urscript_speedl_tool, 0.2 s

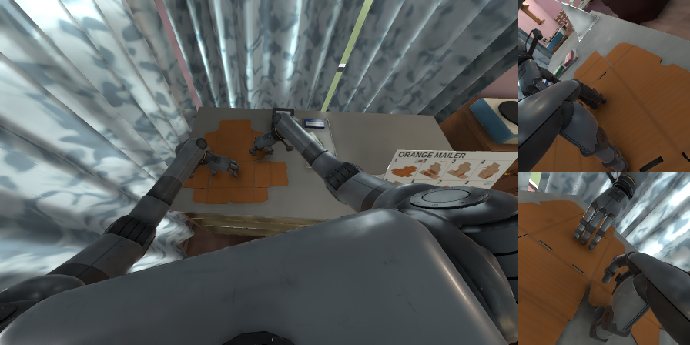R 9 720 492, -10 99 0, -99 -10 -2, 25, tips 17 18 107, 27 75 109, 6 44 76, -13 40 67. L -164 733 388, 3 100 9, -100 3 -1, 94, tips 17 10 123, 28 -100 126, 6 -101 124, -18 -102 121. Base. Head -14 62. Camera 1529, 0 88 47, 100 0 0

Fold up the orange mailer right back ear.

speedl(in_tool([0.003, 0.060, -0.068, 0.00, 0.00, 0.00]), a=5) # right
rq_move(195) # right
set_thumb([0.000, 0.000, 0.000]) # right
set_index([0.000, 0.000, 0.000]) # right
set_middle([0.000, 0.000, 0.000]) # right
set_ring([0.000, 0.000, 0.000]) # right
speedl(in_tool([0.000, 0.000, 0.000, 0.00, 0.00, 0.00]), a=5) # left
rq_move(46) # left
set_thumb([0.000, 0.019, -0.005]) # left
set_index([0.000, -0.011, 0.000]) # left
set_middle([0.000, -0.006, 0.000]) # left
set_ring([0.000, 0.000, 0.000]) # left
set_base([0.000, 0.000, 0.00])
set_head([0.00, 0.00])
